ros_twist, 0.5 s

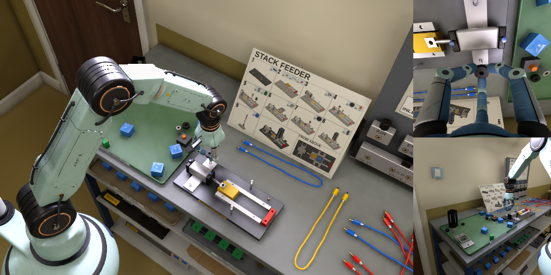R 462 -178 985, 0 1 -100, 59 81 1, 21, tips 0 -20 146, 16 9 146, -16 9 146. Base. Camera -181 -621 2104, 49 35 -80, 57 -82 -1

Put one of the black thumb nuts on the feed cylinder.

twist: {linear: {x: 0.001, y: -0.006, z: -0.030}, angular: {x: 0.00, y: 0.00, z: 0.09}}
gripper: {position: 0.006}
thumb: {thumb_x: 0.000, thumb_y: 0.000, thumb_z: 0.000}
index: {index_x: 0.000, index_y: 0.000, index_z: 0.000}
middle: {middle_x: 0.000, middle_y: 0.000, middle_z: 0.000}
cmd_vel: {linear: {x: 0.000, y: 0.000}, angular: {z: 0.000}}
